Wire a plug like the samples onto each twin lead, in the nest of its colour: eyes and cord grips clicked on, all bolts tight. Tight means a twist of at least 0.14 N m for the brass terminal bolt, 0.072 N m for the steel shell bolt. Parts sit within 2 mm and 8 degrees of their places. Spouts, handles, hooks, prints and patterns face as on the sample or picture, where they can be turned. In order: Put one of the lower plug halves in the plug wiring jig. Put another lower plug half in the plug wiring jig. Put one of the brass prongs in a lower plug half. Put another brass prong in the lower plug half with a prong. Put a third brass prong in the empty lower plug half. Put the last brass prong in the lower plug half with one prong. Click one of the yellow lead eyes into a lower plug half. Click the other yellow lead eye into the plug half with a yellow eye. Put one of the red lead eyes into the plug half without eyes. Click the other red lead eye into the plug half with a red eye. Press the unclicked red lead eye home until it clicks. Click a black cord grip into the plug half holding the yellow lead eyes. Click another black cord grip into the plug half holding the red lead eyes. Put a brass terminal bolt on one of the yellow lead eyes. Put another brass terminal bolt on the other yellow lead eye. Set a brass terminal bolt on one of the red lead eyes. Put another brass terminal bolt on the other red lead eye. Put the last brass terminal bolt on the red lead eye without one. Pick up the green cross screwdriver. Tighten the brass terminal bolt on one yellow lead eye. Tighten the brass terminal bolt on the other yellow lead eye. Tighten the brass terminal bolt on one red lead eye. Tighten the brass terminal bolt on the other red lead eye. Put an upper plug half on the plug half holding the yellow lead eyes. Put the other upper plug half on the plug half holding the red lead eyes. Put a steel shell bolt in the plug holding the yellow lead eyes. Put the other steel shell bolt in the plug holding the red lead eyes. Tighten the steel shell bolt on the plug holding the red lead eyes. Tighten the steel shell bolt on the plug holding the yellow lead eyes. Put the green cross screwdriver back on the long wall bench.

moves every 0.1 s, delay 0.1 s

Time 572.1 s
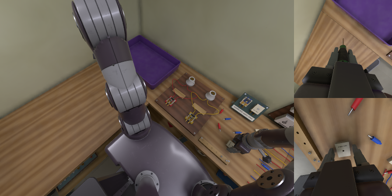C561 R625690272500600499573501568060e605568257 L446623384487595527592522467031e478536313

hold
hold
hold
R500500499500500500475
hold
hold
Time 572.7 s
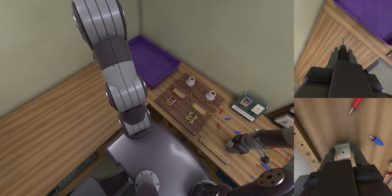C561 R625692272500600499573501568055e605569258 L446623384487595527592522467031e478536313

hold
hold
R500500499501500500493
hold
hold
